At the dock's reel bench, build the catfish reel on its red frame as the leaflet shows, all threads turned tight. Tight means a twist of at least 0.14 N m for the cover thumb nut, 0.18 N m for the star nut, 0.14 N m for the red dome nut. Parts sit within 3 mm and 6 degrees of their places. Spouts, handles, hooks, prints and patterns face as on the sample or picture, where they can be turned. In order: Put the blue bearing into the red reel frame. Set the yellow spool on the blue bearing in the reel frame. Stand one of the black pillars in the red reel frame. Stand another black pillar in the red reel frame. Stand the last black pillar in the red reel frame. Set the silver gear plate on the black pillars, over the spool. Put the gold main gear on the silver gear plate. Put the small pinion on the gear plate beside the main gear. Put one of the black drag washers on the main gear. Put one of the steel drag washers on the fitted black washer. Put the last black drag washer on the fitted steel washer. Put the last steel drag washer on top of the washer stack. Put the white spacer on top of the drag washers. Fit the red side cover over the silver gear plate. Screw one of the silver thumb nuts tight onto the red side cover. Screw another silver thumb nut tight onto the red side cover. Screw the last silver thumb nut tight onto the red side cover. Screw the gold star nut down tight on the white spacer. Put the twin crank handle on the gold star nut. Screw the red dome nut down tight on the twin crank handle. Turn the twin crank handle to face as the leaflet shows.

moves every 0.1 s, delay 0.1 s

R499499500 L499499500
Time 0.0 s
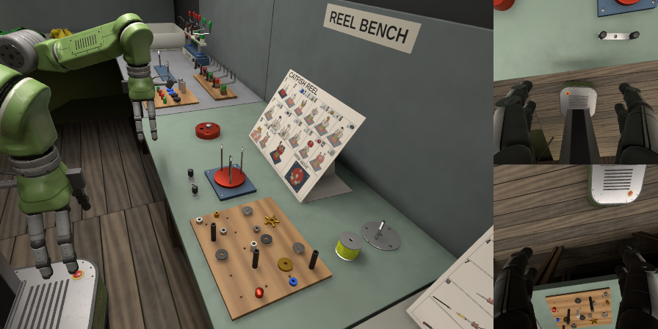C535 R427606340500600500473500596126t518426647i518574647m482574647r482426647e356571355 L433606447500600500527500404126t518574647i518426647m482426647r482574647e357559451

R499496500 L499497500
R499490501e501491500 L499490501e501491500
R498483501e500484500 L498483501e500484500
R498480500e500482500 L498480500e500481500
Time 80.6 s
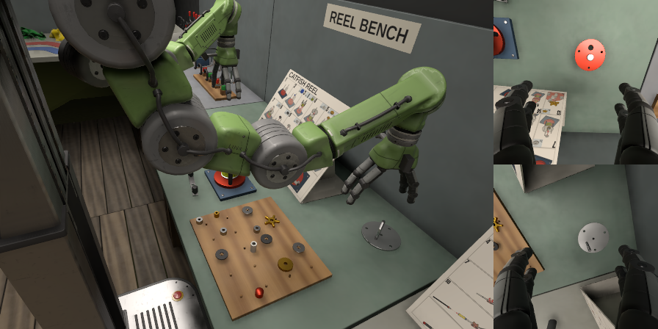C535 R585610382500600500600500509126t518426647i518574647m482574647r482426647e515569357 L488598507500600500457500590126t518574647i518426647m482426647r482574647e442563451

hold
hold
hold
hold
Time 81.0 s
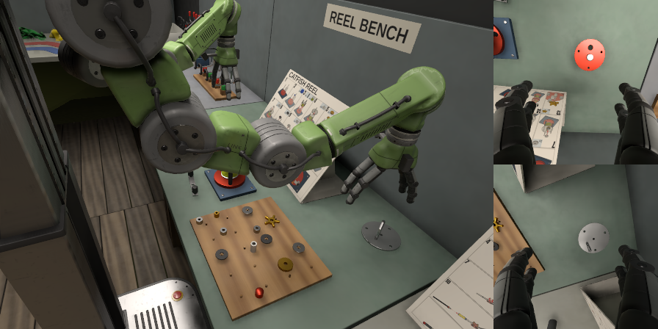C535 R586610382500600500600500509126t518426647i518574647m482574647r482426647e515569357 L488598507500600500457500590126t518574647i518426647m482426647r482574647e442563452

hold
R499499499500499500500t500504500i500496500m500496500r500504500
R500501499500498500500t500509500i500491500m500491500r500510500
R501501498500498500500t500511500i500489500m500489500r500512500
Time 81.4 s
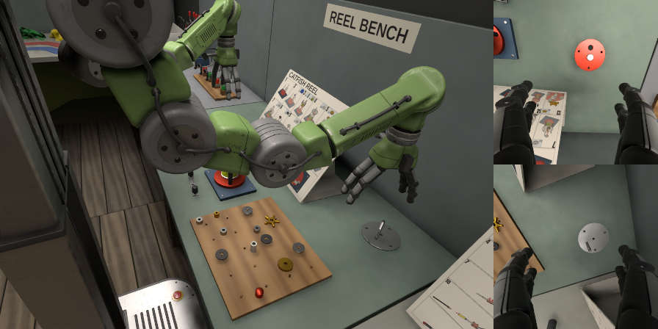C535 R585610382500600500600500509126t518427647i518573647m482573647r482427647e515569357 L488598507500600500457500590126t518574647i518426647m482426647r482574647e442563452

R502501498500498500500t500510499i500490499m500490499r500511499
R502501498500498500500t500507499i500490499m500490499r500511499
R501501498500497500500t500506500i500490500m500489500r500511500
R501501498500497500500t500505500i500488500m500488500r500512500
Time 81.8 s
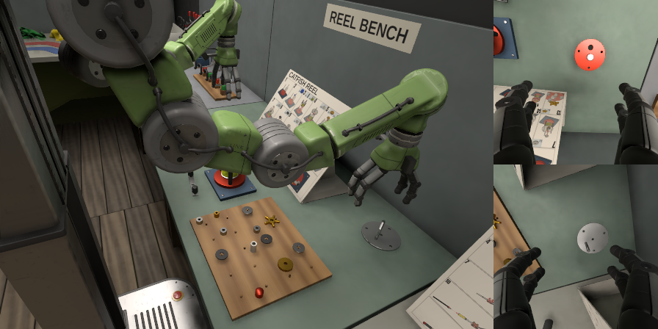C535 R587611382500600500599500512102t518440646i518559647m482559647r482442646e516569357 L488598507500600500457500590126t518574647i518426647m482426647r482574647e442563452

R501501498500497499500t500506500i500488500m500488499r500513498
R501502497500496499500t500507500i500489496m500488495r500512494
R502502497500496500500t500508500i500488490m500488489r500513488
R503502497500496500500t500509500i500487485m500487485r500513486
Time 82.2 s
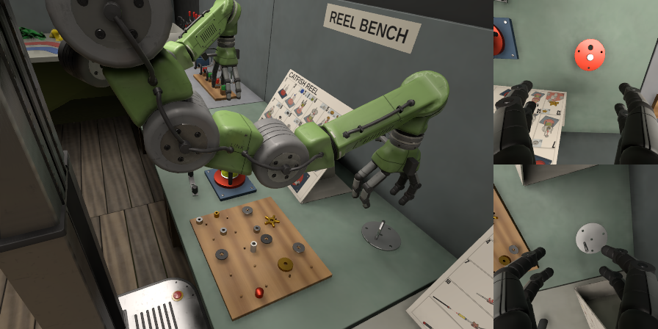C535 R587612381500600500598500517081t518448646i518545646m482544645r482457644e516569357 L488598507500600500457500590126t518574647i518426647m482426647r482574647e442563452

R503502497500496500500t500509496i500488488m500489489r500511490
R502503497500495500500t500509492i500489493m500489494r500510495
R502502498500495500500t500509488i500490497m500490498r500509498
R503502497500495500500t500512487i500490499m500489499r500512499
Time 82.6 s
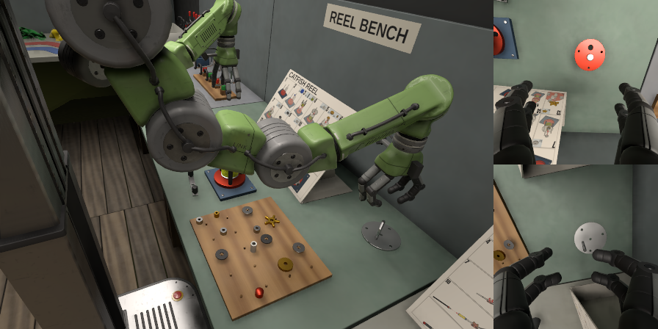C535 R589613380500600500597500524054t518459643i518529631m482529631r482472631e517569357 L488598507500600500457500590126t518574647i518426647m482426647r482574647e442563452

R503503497500495500500t500510492i500489500m500489500r500507500
R503504497500495500500t500508496i500495500m500495500r500505500
R503504497500494499500t500506499i500495500m500496500r500504500
R504503497500494499500t500505500r500503500
